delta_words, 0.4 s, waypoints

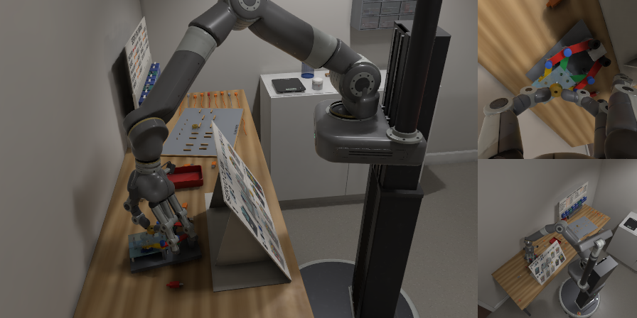R -248 660 805, -8 99 -7, 88 3 -48, 16, tips 0 -23 158, 30 108 170, 0 16 160, -30 95 176. Base. Camera 1611, -2 50 87, 100 4 0

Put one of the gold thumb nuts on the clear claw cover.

R down 6 tipnear 1 close 15t500508496i500500500m500488494r500500500 B500500500
